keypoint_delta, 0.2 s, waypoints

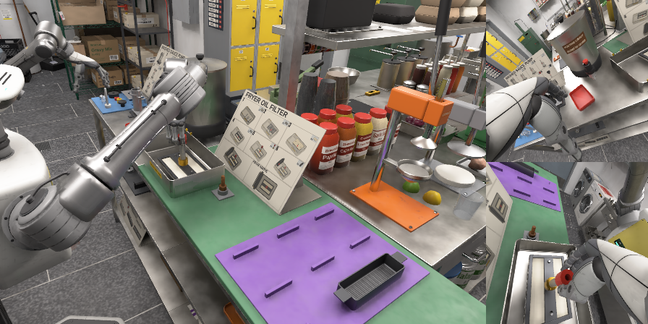R -193 532 1041, 2 99 17, -1 17 -99, 23, tips 15 30 134, 25 70 135, 6 68 135, -11 65 131. L -582 444 1287, 0 100 0, -72 0 -69, 104, tips 9 10 133, 25 -112 135, 7 -113 135, -11 -113 131. Base. Camera 676, 2 51 86, 100 -4 0

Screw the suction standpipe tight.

R492501503535502476507497512t501520494i498491497m500496499r500501499 L500500500500500499500500499 B500501500
